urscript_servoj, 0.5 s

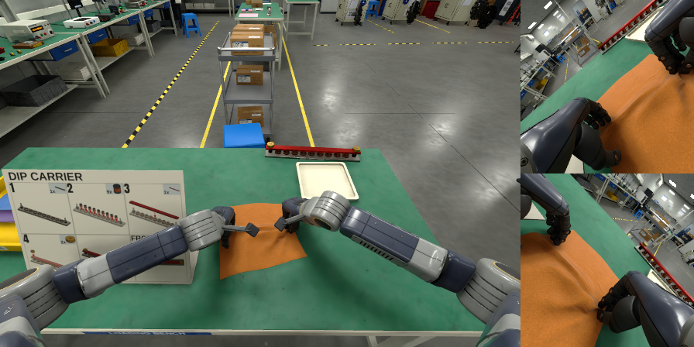R joints 44 58 -93 96 37 -58 39, 518 -89 16, 0 3 -100, 93 36 1, 0, tips 16 31 125, 23 46 124, 3 47 125, -13 47 122, -28 49 109. L joints 43 55 -97 104 20 -72 64, 490 95 16, 3 -2 -100, -100 6 -3, 51, tips 14 -10 124, 21 -77 125, 4 -77 125, -13 -77 122, -28 -80 110. Torso joints 527. Base. Head 0 43. Camera 115 0 613, 73 0 -68, 0 -100 0
servoj([0.7678, 1.0106, -1.6305, 1.6823, 0.6399, -1.0183, 0.6771]) # right
rq_move(255) # right
set_thumb([0.016, 0.031, 0.125]) # right
set_index([0.023, 0.046, 0.124]) # right
set_middle([0.003, 0.047, 0.125]) # right
set_ring([-0.013, 0.047, 0.122]) # right
set_little([-0.028, 0.049, 0.109]) # right
servoj([0.7589, 0.9526, -1.6999, 1.8181, 0.3495, -1.2572, 1.1190]) # left
rq_move(119) # left
set_thumb([0.014, -0.010, 0.124]) # left
set_index([0.021, -0.077, 0.125]) # left
set_middle([0.004, -0.077, 0.125]) # left
set_ring([-0.013, -0.077, 0.122]) # left
set_little([-0.028, -0.080, 0.110]) # left
set_torso([0.527])
set_base([0.000, 0.000, 0.0000])
set_head([0.0004, 0.7495])

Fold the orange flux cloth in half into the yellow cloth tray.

servoj([0.7663, 1.0096, -1.6307, 1.6796, 0.6391, -1.0165, 0.6777]) # right
set_thumb([0.017, 0.052, 0.118]) # right
set_index([0.020, 0.038, 0.121]) # right
set_middle([0.004, 0.042, 0.123]) # right
set_ring([-0.013, 0.048, 0.122]) # right
servoj([0.7550, 0.9513, -1.6977, 1.7997, 0.3446, -1.2421, 1.1160]) # left
rq_move(171) # left
set_thumb([0.015, -0.011, 0.124]) # left
set_index([0.021, -0.067, 0.125]) # left
set_middle([0.004, -0.068, 0.125]) # left
set_ring([-0.012, -0.065, 0.122]) # left
set_little([-0.028, -0.073, 0.110]) # left
set_head([0.0023, 0.7497])
